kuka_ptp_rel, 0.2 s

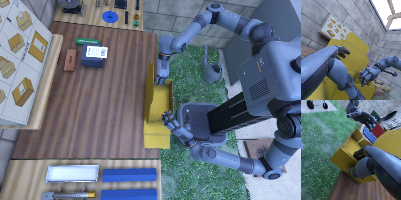R joints 44 62 -50 110 96 -56 -46, 535 -117 807, 10 5 -99, 2 100 5, 4, tips 16 49 121, 26 69 124, 6 69 123, -15 69 120. L joints -15 34 -2 121 126 -36 -23, 469 118 878, 11 -99 -13, -89 -4 -46, 96, tips 17 24 116, 30 -116 117, 6 -118 119, -19 -117 115. Torso joints 561. Base. Camera 739 360 1636, -16 -38 -91, -99 3 16

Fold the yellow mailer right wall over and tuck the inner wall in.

R: GRIP(0.0)
